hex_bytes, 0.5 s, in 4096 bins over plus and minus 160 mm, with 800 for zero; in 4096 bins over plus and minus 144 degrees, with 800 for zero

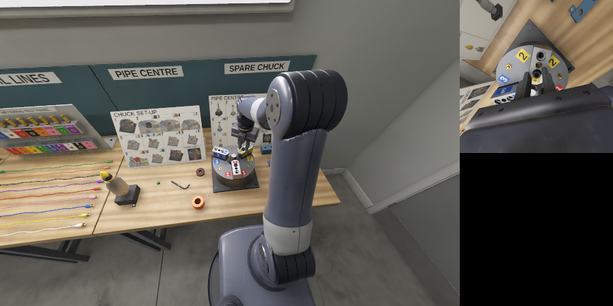R 65 546 493, 0 100 -1, 91 0 -41, 24. Base. Head -5 50. Camera 699, 0 77 64, 100 0 0

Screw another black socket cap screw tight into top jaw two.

8018048008017FF48AC90800800800800800
